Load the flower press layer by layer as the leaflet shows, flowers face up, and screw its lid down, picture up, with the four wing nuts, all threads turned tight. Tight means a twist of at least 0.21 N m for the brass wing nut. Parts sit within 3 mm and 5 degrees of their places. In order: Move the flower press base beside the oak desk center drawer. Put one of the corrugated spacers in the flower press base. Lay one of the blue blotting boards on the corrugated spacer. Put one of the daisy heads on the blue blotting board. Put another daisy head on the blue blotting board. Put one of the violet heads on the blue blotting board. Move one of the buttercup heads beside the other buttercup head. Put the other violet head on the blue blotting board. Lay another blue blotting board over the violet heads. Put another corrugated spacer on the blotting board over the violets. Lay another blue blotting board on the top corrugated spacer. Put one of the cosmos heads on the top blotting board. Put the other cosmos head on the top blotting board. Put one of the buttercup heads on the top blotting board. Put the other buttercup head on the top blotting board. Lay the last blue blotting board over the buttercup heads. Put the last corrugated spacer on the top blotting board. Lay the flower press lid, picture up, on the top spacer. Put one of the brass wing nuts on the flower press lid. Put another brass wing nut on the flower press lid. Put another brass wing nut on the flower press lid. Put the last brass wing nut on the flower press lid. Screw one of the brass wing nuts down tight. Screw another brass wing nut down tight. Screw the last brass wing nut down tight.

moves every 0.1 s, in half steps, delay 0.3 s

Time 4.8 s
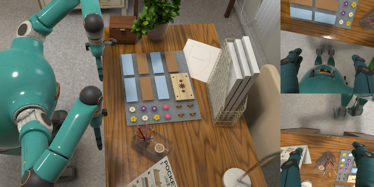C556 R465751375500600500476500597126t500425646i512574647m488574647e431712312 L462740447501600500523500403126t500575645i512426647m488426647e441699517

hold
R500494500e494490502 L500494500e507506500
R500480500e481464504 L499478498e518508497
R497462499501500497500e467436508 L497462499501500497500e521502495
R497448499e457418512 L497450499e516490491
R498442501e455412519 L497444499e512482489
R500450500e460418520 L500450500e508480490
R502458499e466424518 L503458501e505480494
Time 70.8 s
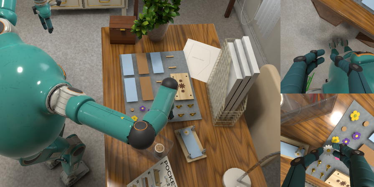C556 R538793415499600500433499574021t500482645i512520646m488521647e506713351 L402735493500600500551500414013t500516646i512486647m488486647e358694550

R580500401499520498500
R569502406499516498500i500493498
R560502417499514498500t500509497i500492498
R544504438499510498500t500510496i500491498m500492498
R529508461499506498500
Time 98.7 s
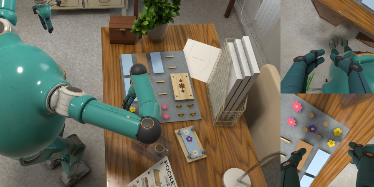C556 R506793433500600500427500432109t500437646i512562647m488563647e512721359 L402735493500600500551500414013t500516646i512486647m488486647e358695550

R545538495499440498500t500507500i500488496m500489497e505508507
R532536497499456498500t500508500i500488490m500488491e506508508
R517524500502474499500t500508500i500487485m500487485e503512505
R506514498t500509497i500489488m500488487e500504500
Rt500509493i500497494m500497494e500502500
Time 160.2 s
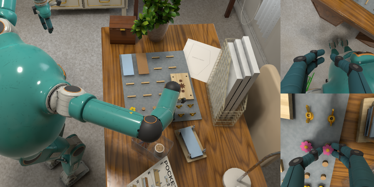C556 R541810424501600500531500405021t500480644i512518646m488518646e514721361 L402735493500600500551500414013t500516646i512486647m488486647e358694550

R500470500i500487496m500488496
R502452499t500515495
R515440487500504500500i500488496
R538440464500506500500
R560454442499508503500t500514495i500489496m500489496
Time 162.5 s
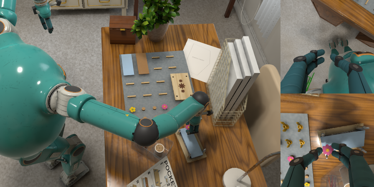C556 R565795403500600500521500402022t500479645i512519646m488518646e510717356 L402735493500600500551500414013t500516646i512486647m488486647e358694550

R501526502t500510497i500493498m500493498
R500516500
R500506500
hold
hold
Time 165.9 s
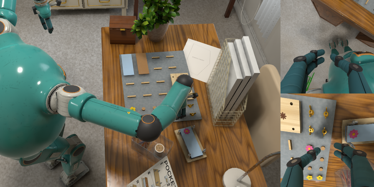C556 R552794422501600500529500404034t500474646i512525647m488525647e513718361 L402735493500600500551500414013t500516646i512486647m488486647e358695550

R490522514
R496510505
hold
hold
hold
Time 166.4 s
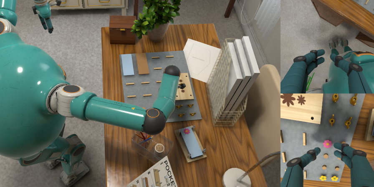C556 R540800438500600500530500405034t500474646i512525647m488525647e517723369 L402735493500600500551500414013t500516646i512486647m488486647e358695550

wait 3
R502506499t500498500i500503500m500502500
R502512499500502500500
R502518499499504498500i500502500m500502500
R502522499499506498500
R502528499
R502532499498504501500
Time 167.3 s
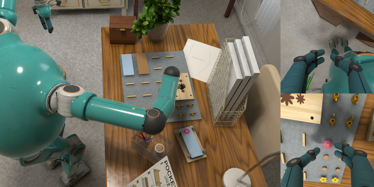C556 R540802438500600500530500405037t500472646i512527647m488526647e517723369 L402735493500600500551500414013t500516646i512486647m488486647e358695550

R500526500
R499518498
hold
R500502500
hold
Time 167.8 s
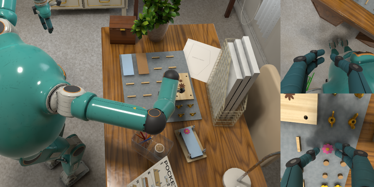C556 R540808438500600499526499403038t500472646i512527647m488527647e518726371 L402735493500600500551500414013t500516646i512486647m488486647e358695550

hold
hold
Rt500499500
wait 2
Rt500505500i500495500m500495500
hold
Ri500495500m500495500
Rt500505500i500495500m500495500
Rt500501500i500499500m500499500
Rt500514496i500490497m500490497
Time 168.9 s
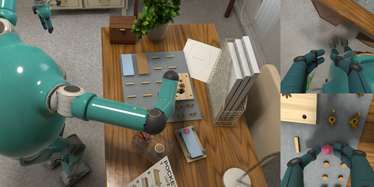C556 R540809438500600499526499403032t500475645i512524647m488524647e518726371 L402735493500600500551500414013t500516646i512486647m488486647e358695550

Rt500522491i500483494m500483494
hold
Rt500517493
Rt500516494i500486496m500487496
Rt500515495i500487496
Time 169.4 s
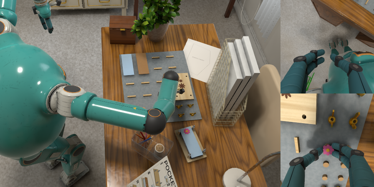C556 R540810438500600499526499403021t500481645i512519646m488519646e518726371 L402735493500600500551500414013t500516646i512486647m488486647e358695550

Rt500514495i500488496m500488496
Rt500513495i500489496m500489496
Rt500512496i500490497m500490497
R500494500t500511496m500491497
R500482500t500510496i500491497
R501462497m500492497
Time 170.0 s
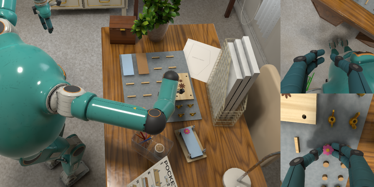C556 R540809438500600499526499403021t500480645i512519646m488519646e518726371 L402735493500600500551500414013t500516646i512486647m488486647e358695550

R504442492500498500500t500510497m500492498
R517436469500496500500
R536444432500494500500t500511496
R551462402500492500500m500492497
R558482390501490502500
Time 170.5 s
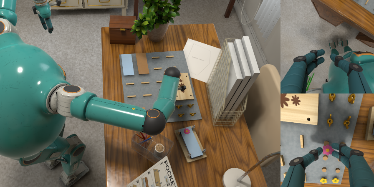C556 R541802437500600499526499404022t500480645i512519646m488519646e517723369 L402735493500600500551500414013t500516646i512486647m488486647e358695550

R560494386500490500500t500510497i500492498
R560500383500488500500
R560500383500488500500
R560500386500490500500
R557500393499490498500
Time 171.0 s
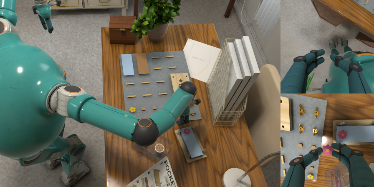C556 R555793410500600500535500406022t500480645i512519646m488519646e509715356 L402735493500600500551500414013t500516646i512486647m488486647e358695550

R549502405499492498500t500509497i500493498m500493499
R538504428
R524508454500496500500m500494498
R513508476t500508497i500494498
R506504491t500507498
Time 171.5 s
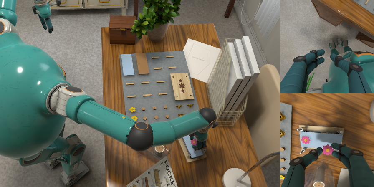C556 R570794382500600501542501409022t500480645i512519647m488519647e506713351 L402735493500600500551500414013t500516646i512486647m488486647e358695550

R501500497497500499500m500495498
R500500500
Rt500508497
Rm500494498
hold
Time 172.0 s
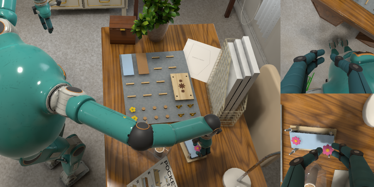C556 R573795377500600500544500410022t500479645i512519646m488519646e506714351 L402735493500600500551500414013t500516646i512486647m488486647e358695550

Rt500509497i500493498
Rm500493498
Rt500510497i500492497
hold
R500508500502504499500
R501520502502510499500
R501530502500510500500
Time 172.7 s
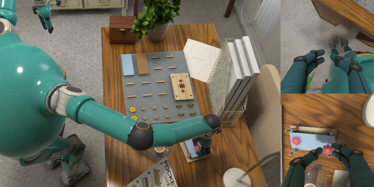C556 R573795377500600500544500410022t500480645i512519646m488519646e506714351 L402735493500600500551500414013t500516646i512486647m488486647e358695550

R501536502500506500500
R500530500
R502520499
R502510499
R500504500
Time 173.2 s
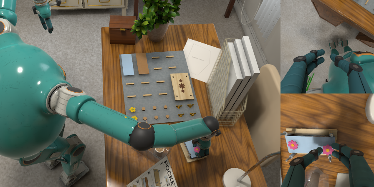C556 R573801378500600500538500408022t500480645i512519646m488519646e507716352 L402735493500600500551500414013t500516646i512486647m488486647e358695550

hold
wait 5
Rt500505498i500496499m500497499
Rt500501500i500499500m500499500
Rt500498500i500501500m500502500
Rt500497500i500503500m500503500
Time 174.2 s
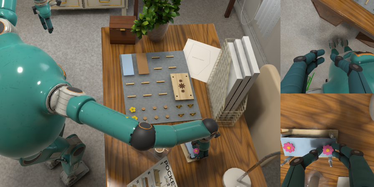C556 R573804377500600500538500408022t500480645i512519646m488519646e508717352 L402735493500600500551500414013t500516646i512486647m488486647e358695550

Rt500497500i500504500m500504500
Rt500497500
Ri500503500m500503500
hold
hold
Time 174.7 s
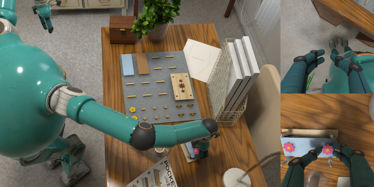C556 R573803377500600500538500408028t500476645i512522647m488522646e508717352 L402735493500600500551500414013t500516646i512486647m488486647e358695550

hold
R500494500
R500480500
R492466506500496500500
R479454515500490500500
R455458533500478500500
R428474554500466500500
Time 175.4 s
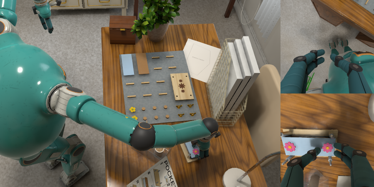C556 R573803377500600500538500408033t500474646i512525647m488525646e508717352 L402735493500600500551500414013t500516646i512486647m488486647e358695550

R411490569499454503500
R405498573499448503500
R405502573501444502500e485490486
R403502574501438502500
R403500574500436500500
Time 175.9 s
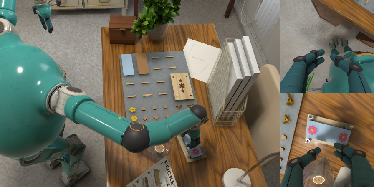C556 R559793388500600500560500420033t500474646i512525647m488525646e501709347 L402735493500600500551500414013t500516646i512486647m488486647e358695550

R400502574498436501500
R403500574499438503500
R403502574499440503500
R403504574501442502500
R403504574501444502500
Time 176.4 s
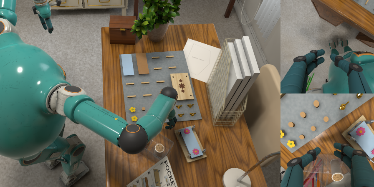C556 R532793408501600500594499466033t500474646i512525647m488525646e500707346 L402735493500600500551500414013t500516646i512486647m488486647e358694550

R412512566501452502500
R428524554501464502500
R448530538499476503500e532530546
R472528522498486501500
R488520511500492500500
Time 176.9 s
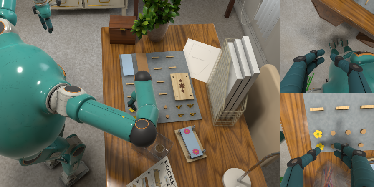C556 R506794427501600500598499517033t500474646i512525647m488525646e509714355 L402735493500600500551500414013t500516646i512486647m488486647e358694550

hold
hold
R500500500
hold
hold
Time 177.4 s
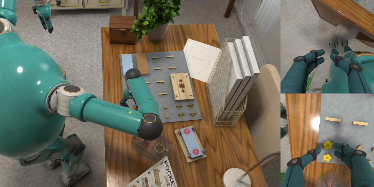C556 R499800432500600500595500531033t500474646i512525647m488525646e514719362 L402735493500600500551500414013t500516646i512486647m488486647e358694550

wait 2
R502508499500478500500t500497500i500503500m500503500
R503518498500458500500
R502520499500450500500m500502500
R501520497500448500500
R502524499500458500500
R500528500500472500500
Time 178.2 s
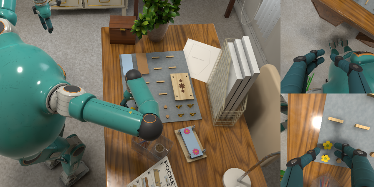C556 R499802432500600500590500545037t500472646i512527647m488527647e514720362 L402735493500600500551500414013t500516646i512486647m488486647e358694550

R500524500500486500500
R502516499
hold
R500502500500500500500
hold
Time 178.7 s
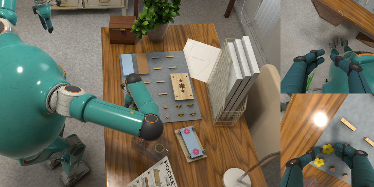C556 R499808432500600500571500571039t500471646i512528647m488527647e515723363 L402735493500600500551500414013t500516646i512486647m488486647e358694550

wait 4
Rt500505500i500495500m500495500
hold
Rt500505500m500495500
Rt500505500i500495500m500495500
Rt500505500i500495500m500496500
Rt500513495i500491497m500491497
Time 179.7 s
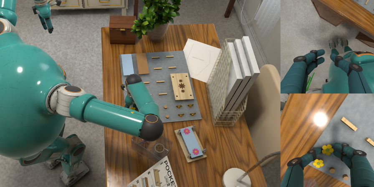C556 R499809432500600500570500571031t500475646i512524647m488523647e515724364 L402735493500600500551500414013t500516646i512486647m488486647e358694550

Rt500521491i500485494m500485494
Rt500517493i500487496m500487496
Ri500486496
Rt500517494m500487496
Rt500516494
